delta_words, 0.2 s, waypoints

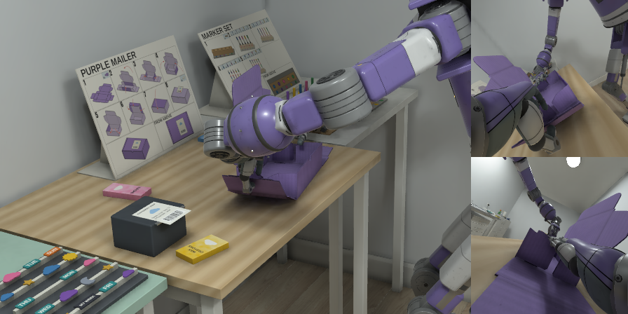R 115 769 1943, -16 77 -61, -37 -62 -69, 30, tips 51 103 79, 27 143 97, 4 154 102, -18 142 101. L 10 698 1658, 10 96 25, -34 27 -90, 21, tips 17 -22 106, 17 -72 107, 6 -44 74, -10 -40 66. Base. Camera 1548, -2 36 93, 100 5 0

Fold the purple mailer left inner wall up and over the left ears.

R right 3 down 13 near 1 tipright 2 open 2t503498502i500500500m500500500r498497502 L right 12 up 33 away 36 tipnear 2 tipleft 1 open 1t500500500i500500500m500500500r500500500 B500500500
